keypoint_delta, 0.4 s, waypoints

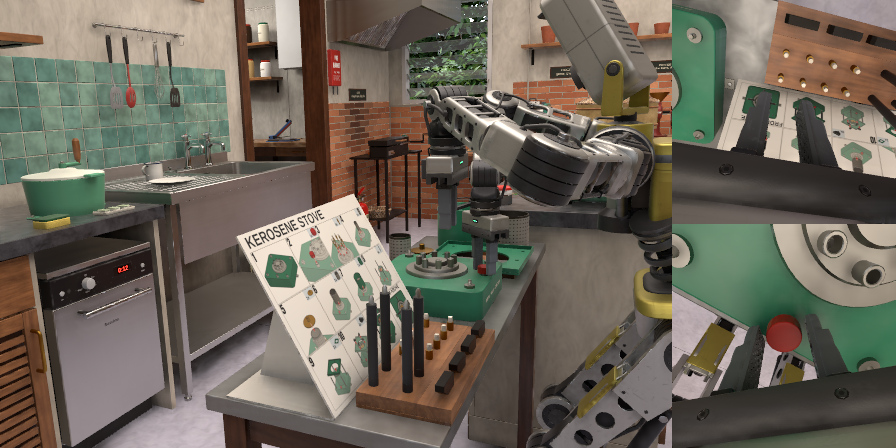R 317 363 1244, 0 100 0, -36 0 93, 39. L 196 212 1033, 0 100 0, -44 0 -90, 24. Base. Camera 1207, -1 20 98, 100 4 0

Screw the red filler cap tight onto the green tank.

R501500499534500539464500465 L500500500
